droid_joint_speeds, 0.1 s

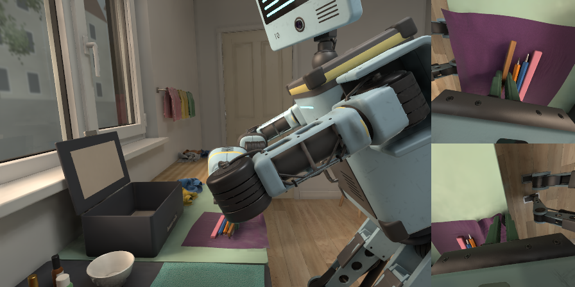R joints 86 34 -90 130 60 -92 5, 314 -102 24, 0 1 -100, -100 -1 0, 12. L joints 90 18 -88 107 65 -91 -11, 391 23 21, -1 1 -100, 99 -16 -1, 9. Torso joints 409. Base. Camera 332 792 389, 13 -98 -14, -99 -13 -5

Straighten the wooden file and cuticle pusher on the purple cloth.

[0.03, 0.16, 0.13, 0.16, 0.05, 0.10, -0.04, 0.87, 0.00, 0.00, 0.00, 0.00, 0.00, 0.00, 0.00, 0.95, 0.000, 0.000, 0.000, 0.00]
